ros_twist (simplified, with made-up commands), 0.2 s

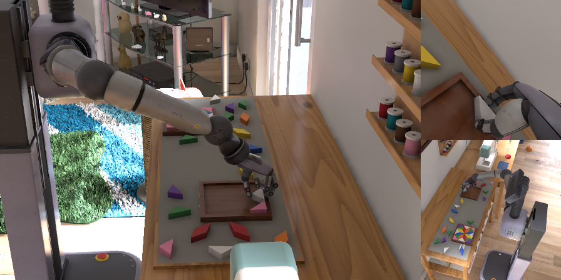R 549 -420 36, 1 -1 -100, 100 0 1, 25, tips 13 20 105, 20 58 105, 5 58 105, -8 34 53. Base. Camera 377 -1762 839, 4 90 -44, 100 -5 -1

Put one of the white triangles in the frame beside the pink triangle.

twist: {linear: {x: -0.003, y: 0.001, z: 0.004}, angular: {x: 0.00, y: 0.00, z: 0.00}}
gripper: {position: 0.026}
thumb: {thumb_x: -0.005, thumb_y: -0.016, thumb_z: 0.000}
index: {index_x: 0.000, index_y: 0.015, index_z: 0.000}
middle: {middle_x: 0.000, middle_y: 0.015, middle_z: 0.000}
ring: {ring_x: 0.000, ring_y: 0.000, ring_z: 0.000}
cmd_vel: {linear: {x: 0.000, y: 0.000}, angular: {z: 0.00}}
